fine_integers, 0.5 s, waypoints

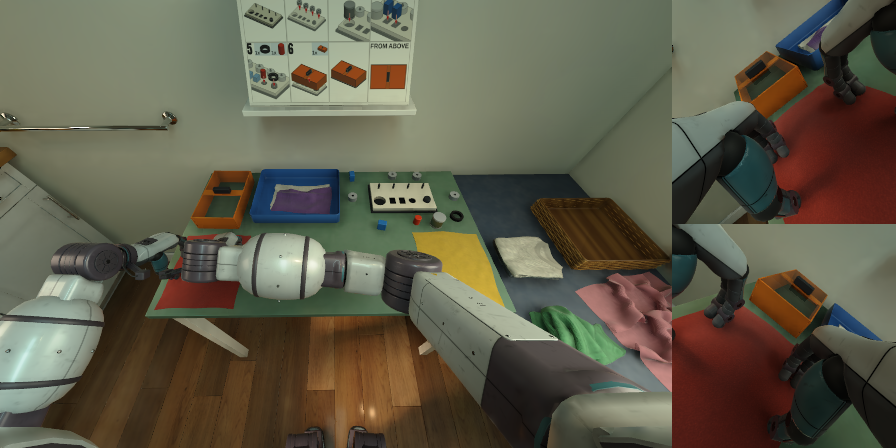R 536 318 20, 1 0 -100, 99 16 0, 52, tips 20 20 153, 30 93 154, 6 93 155. L 536 486 20, 1 0 -100, -99 15 -1, 52, tips 21 -21 153, 30 -93 155, 6 -94 155. Base. Head 0 52. Camera 168 -1 693, 62 0 -79, 0 -100 0
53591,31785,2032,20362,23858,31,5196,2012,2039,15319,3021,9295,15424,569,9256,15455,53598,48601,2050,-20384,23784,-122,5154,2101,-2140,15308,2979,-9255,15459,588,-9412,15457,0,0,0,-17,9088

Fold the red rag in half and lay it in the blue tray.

54571,31729,1422,20330,23785,125,3487,2116,2013,15323,3020,8573,15437,571,8386,15467,54416,48688,1560,-20373,23770,-158,3634,2112,-2622,15314,2986,-8379,15470,588,-9612,15457,-5,-2,-3,-14,9083
